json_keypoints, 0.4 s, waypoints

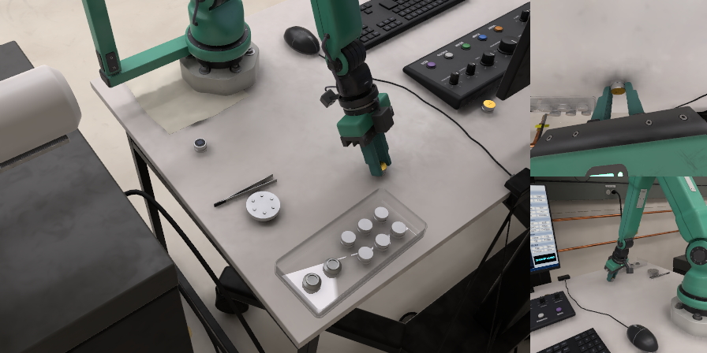R 422 80 19, 49 9 -87, -31 95 -7, 24. Camera 834 -490 781, -52 38 -77, 59 81 1
{"arm": {"points": [362.6, 68.5, 123.1, 428.2, 58.8, 20.7, 414.8, 100.5, 17.6]}}

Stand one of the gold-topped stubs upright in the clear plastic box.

{"arm": {"points": [372.7, 53.3, 154.7, 436.7, 44.9, 52.0, 427.2, 79.2, 49.4]}}
